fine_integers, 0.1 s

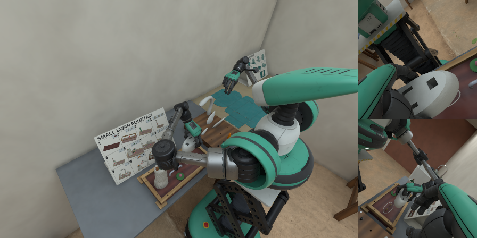R 384 -241 304, -8 41 -91, -16 89 42, 29, tips 15 24 125, 24 69 125, 6 69 126, -10 40 66, -22 39 60. L 359 95 112, 1 0 -100, 99 10 1, 62, tips 15 -9 124, 25 -86 125, 6 -86 125, -10 -43 56, -22 -42 51. Base. Camera -45 622 889, 52 -53 -67, -69 -73 4
38392,-24115,30381,2676,-30175,-6587,2938,1475,2431,12461,2378,6859,12542,578,6879,12563,-999,3994,6593,-2163,3879,5982,35859,9528,11219,21049,23286,77,6183,1547,-902,12445,2459,-8594,12525,614,-8575,12514,-989,-4275,5564,-2194,-4201,5103,0,0,0

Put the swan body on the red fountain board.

38359,-24131,30401,2680,-30182,-6585,2974,1479,2393,12465,2377,6864,12540,577,6884,12560,-1004,3985,6591,-2139,3882,5990,33487,10015,7624,22267,22121,73,4719,1707,-3523,12039,2373,-7329,12431,615,-7229,12316,-1005,-4256,5579,-2158,-4201,5105,-13,0,0
